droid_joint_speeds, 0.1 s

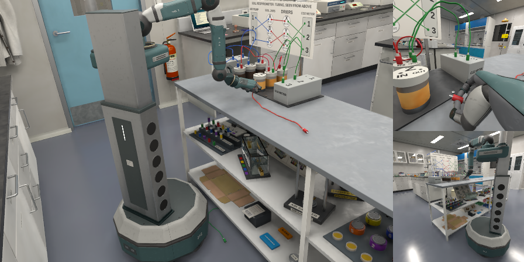R joints 49 71 110 -60 49, 449 -400 834, 65 -6 -75, 5 -99 13, 1, tips 17 35 106, 19 57 107, 7 44 64. Torso joints 762. Base. Camera -1047 -1131 1437, 71 55 -44, 58 -81 -8

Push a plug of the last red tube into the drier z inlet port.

[-0.12, -0.23, 0.37, -0.20, -0.89, 1.00, 0.000, 0.000, 0.000, 0.000, 0.000, 0.000, 0.000, 0.000, 0.000, 0.000, 0.000, 0.000, 0.00]
